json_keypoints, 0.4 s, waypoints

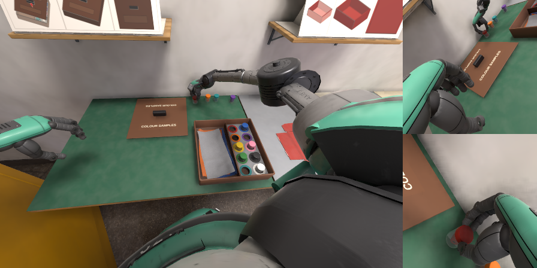R 698 -364 47, 10 -5 -99, 99 9 9, 24, tips 15 27 125, 24 66 125, 7 66 125, -10 40 60, -21 40 54. L 455 163 227, 13 -20 -97, -54 81 -24, 50, tips 15 -14 124, 21 -79 126, 4 -79 125, -13 -79 122, -28 -82 109. Base. Head -30 48. Camera 108 -39 559, 51 -33 -79, -50 -87 5
{"right": {"points": [686.4, -357.9, 166.4, 676.4, -366.2, 45.1, 720.4, -362.1, 49.3], "thumb": [14.9, 26.7, 124.5], "index": [24.1, 66.3, 125.4], "middle": [6.6, 65.9, 125.0], "ring": [-9.8, 40.4, 60.3], "little": [-21.1, 39.7, 54.3]}, "left": {"points": [439.5, 186.7, 343.7, 436.2, 191.2, 218.8, 473.7, 134.4, 235.4], "thumb": [14.6, -14.2, 124.2], "index": [20.7, -79.4, 125.6], "middle": [3.7, -79.1, 125.3], "ring": [-12.9, -79.5, 122.0], "little": [-27.7, -81.5, 109.3]}, "base": [0.0, 0.0, 0.000], "head": [-0.522, 0.838]}

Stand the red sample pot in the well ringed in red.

{"right": {"points": [686.7, -357.7, 182.1, 683.8, -365.4, 61.4, 713.5, -362.6, 64.3], "thumb": [16.0, 39.4, 121.6], "index": [22.9, 58.9, 123.6], "middle": [6.4, 60.3, 123.2], "ring": [-9.8, 41.4, 56.9], "little": [-21.2, 40.7, 52.0]}, "left": {"points": [439.3, 186.7, 343.9, 435.9, 191.3, 219.0, 473.6, 134.2, 235.7], "thumb": [14.7, -13.9, 124.2], "index": [20.7, -79.6, 125.6], "middle": [3.7, -79.2, 125.3], "ring": [-12.9, -79.6, 122.0], "little": [-27.7, -81.7, 109.3]}, "base": [0.0, 0.1, 0.001], "head": [-0.519, 0.838]}
